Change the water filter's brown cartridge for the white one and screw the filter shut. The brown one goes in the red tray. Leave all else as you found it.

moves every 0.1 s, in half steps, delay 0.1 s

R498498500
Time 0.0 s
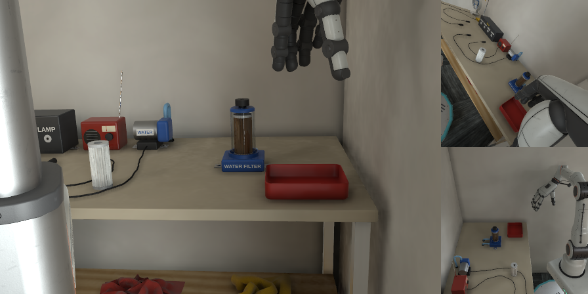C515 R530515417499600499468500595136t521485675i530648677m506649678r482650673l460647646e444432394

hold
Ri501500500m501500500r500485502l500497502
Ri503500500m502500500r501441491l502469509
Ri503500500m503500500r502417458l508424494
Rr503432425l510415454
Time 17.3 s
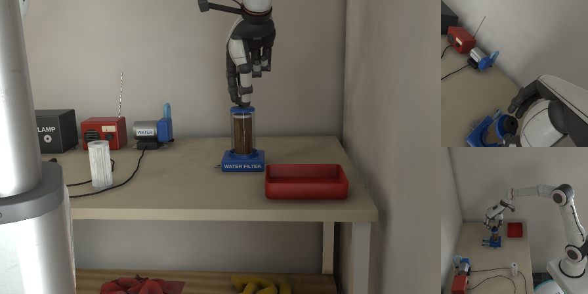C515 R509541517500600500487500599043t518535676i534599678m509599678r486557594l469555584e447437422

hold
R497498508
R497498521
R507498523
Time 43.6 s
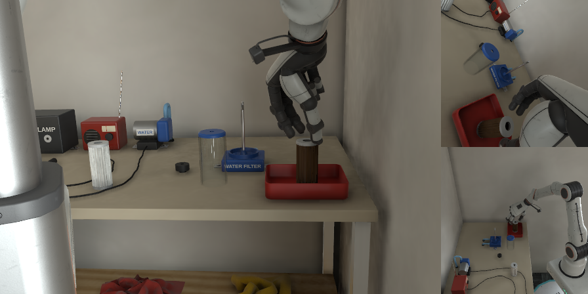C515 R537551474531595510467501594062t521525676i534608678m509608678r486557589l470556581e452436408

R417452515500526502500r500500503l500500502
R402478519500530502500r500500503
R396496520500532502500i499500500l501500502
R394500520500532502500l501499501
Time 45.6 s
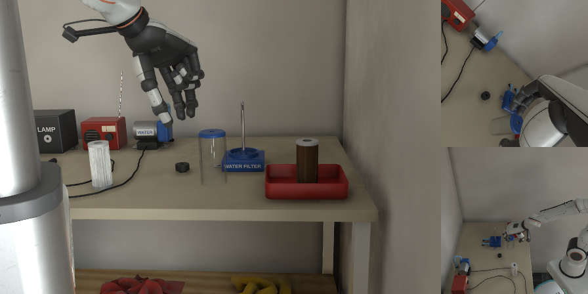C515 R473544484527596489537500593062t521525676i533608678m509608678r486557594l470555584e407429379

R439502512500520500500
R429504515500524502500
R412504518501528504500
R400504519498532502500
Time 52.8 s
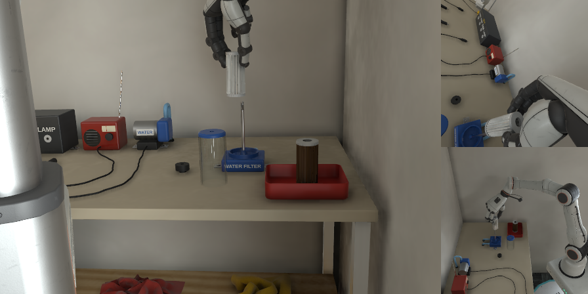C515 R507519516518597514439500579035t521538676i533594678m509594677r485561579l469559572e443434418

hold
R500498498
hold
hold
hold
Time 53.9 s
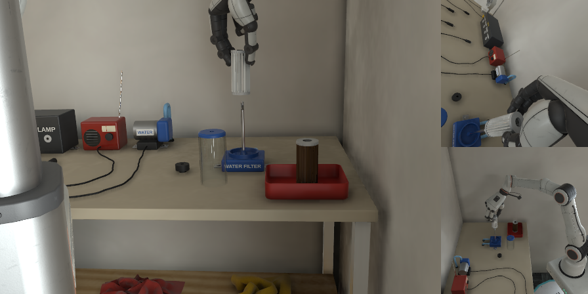C515 R509518517517597515435500576035t521538676i533594678m509594677r485561579l469559572e445436420

R496528501503500494500
R496546499
R498560498
R500572498
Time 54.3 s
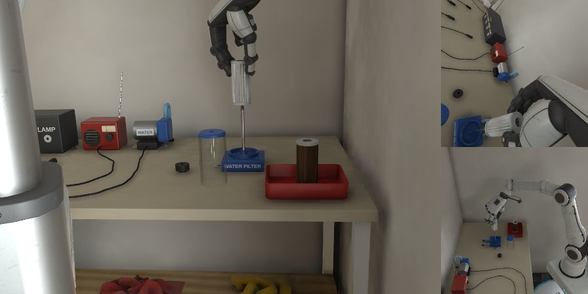C515 R509526517520597516435501576035t521538676i533594678m509594677r485561579l469559572e445436420

R498576498
R498574498
R498572498
R498560498
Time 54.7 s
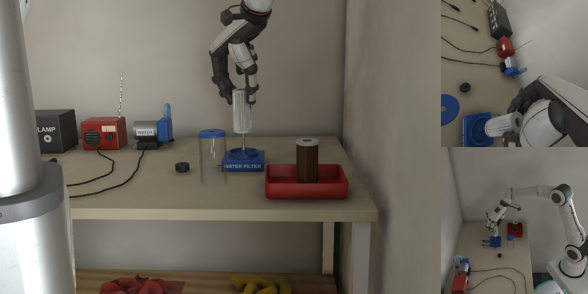C515 R509543517519597516435501576035t521538676i533594678m509594677r485561579l469559572e449438423

R498544498
R498532498
R498524498
R498520498
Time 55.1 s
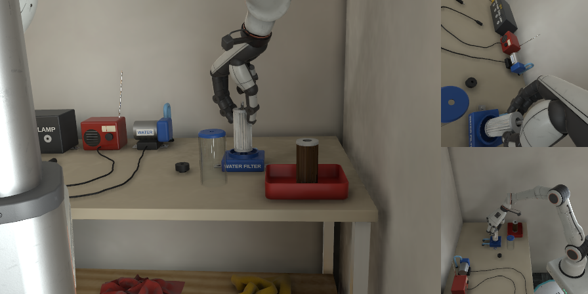C515 R509552517520597516435501576035t521538676i533594678m509594677r485561579l469559572e452441426

R498520498
R498520498
R498524498
R498520498
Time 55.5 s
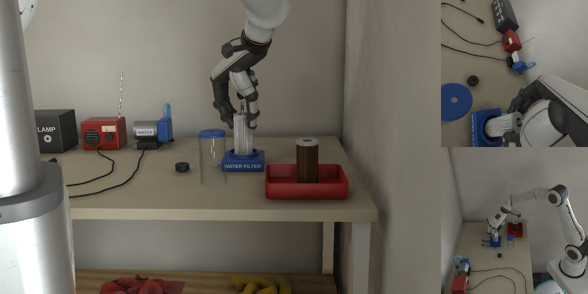C515 R509555517520597516435500576035t520538676i533594678m509594677r485561579l469559572e453441426

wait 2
R498516498t502516496i499493498m499492498
R498512498t501500500i500500501m500499500
R498508498t500499500i500501500m500501500
R498502498t500499500i500502500m501502500
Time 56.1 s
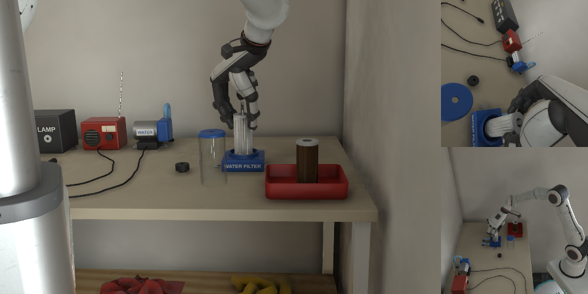C515 R509556517520597516435500576038t520536676i533595678m509595677r485561579l469559572e453441426

R500492500t500499500m500502500
R500488500t500498500i500503500m500502500
R498484498t501492500i500508500m500508500r500498505l501498505
R496476499t501487500i500514500m500514500
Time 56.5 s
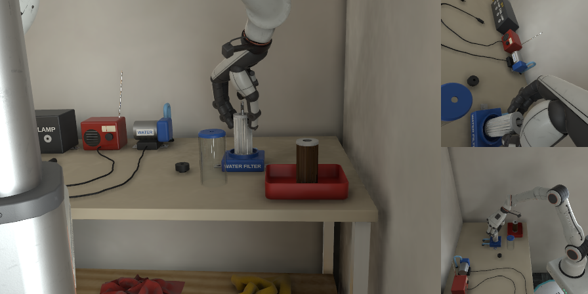C515 R509555517520597516435501576043t520534676i533598678m509598677r485561580l469559572e453442426

R495458495t501486500i500516500m500516500r501496506l501497508
R490440485r500498507l500499505
R474438459502502498500r500499506l500500504
R457448435r500501505l501500502
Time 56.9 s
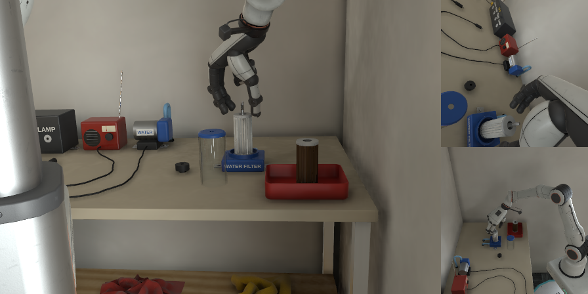C515 R507545515520597517435500576074t521519676i533615678m509615678r486557589l469556581e449439423

R446472416502502498500r500500503l501500502
R444496411502502498500r500500503l501500502
R444508415502502500500l500500502
R452510428500502500500
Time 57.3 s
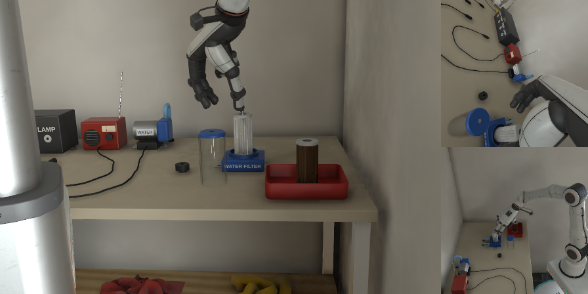C515 R497541497523595519437500577076t521518676i533615678m509615678r486557593l470556583e435430410

R469518452l501499501
R485522478
R495518493
hold
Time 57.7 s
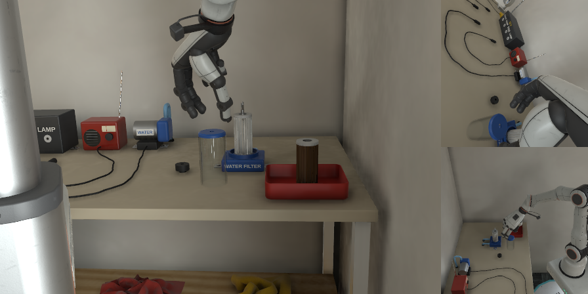C515 R491544488523595519437500578076t521518676i533615678m509615678r486557594l470555585e428428404

hold
hold
R500520498
R500542498
R500554500
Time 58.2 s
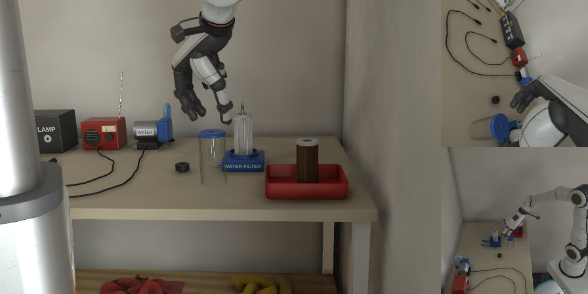C515 R491546488523596518437500578076t521518676i533615678m509615678r486557594l470555585e429429405

R500554500
R498546498
R498530498
R500514498
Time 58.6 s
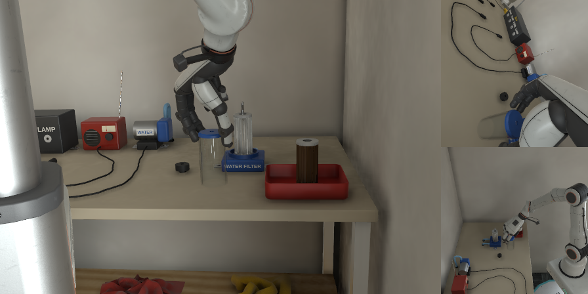C515 R491558488523596518437500578076t521518676i533615678m509615678r486557594l470555585e435430409

hold
R498498500
hold
hold
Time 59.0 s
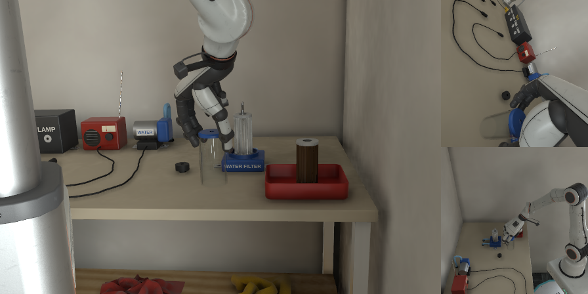C515 R491559488523596518437500578076t521518676i533615678m509615678r486557594l470555585e436431409

hold
R500500500
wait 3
Rt500506500i500494500m500495500
Rt500511500i500489500m500489500
Rt500512500i500488500m500488500
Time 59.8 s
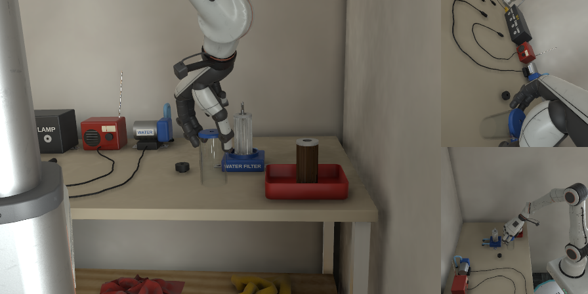C515 R491560488523596518437500578065t521523676i533609678m509610678r486557594l470555585e436431409

Rt500499500i500499500m500499500
Rt501504500i500498500m500499500r500500498l500500499
Rt501515498i499493499m499494499r500500496l500500497
Rt502525495i499487498m499488497r500500496l501500496
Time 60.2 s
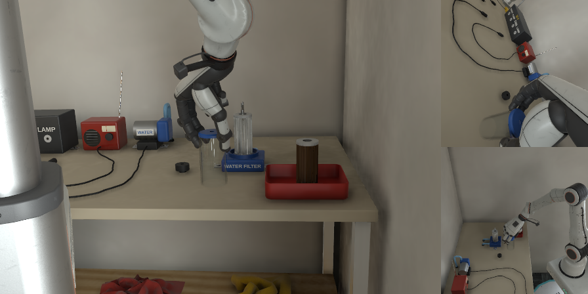C515 R491560488523596518437500578056t521528676i533605678m509605678r486557593l470555584e436431409

Rt502523495r500500496l501501496
R500490500t502524495i499486498m500488497r500500496l501501496
R500476500r500500496l501501496
R498454500r500501496l501501497
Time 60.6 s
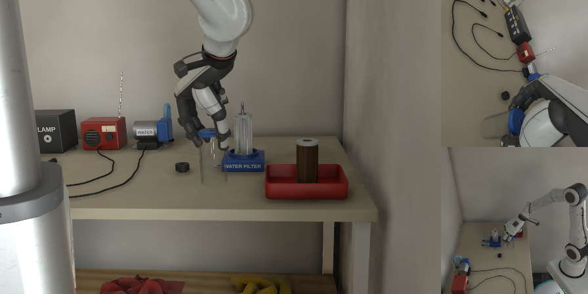C515 R491558488523596518437500578051t521531676i534603678m509603678r486557587l470556578e435430409

R498428500r500501496l500501497
R498408500
R498402498r499501496l500501497
R501402504
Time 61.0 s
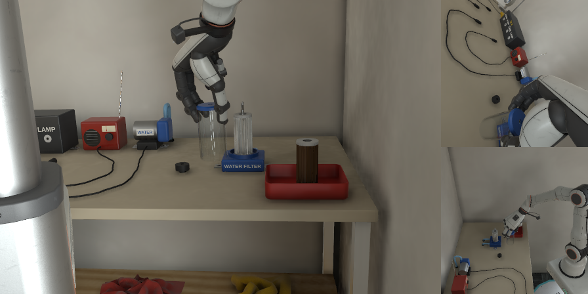C515 R491542488523595519437500578051t521531676i534603678m509603678r486558583l470557575e428428404

R508402511
R518410528r500502498l500501499
R529428549500498500500
R539452567
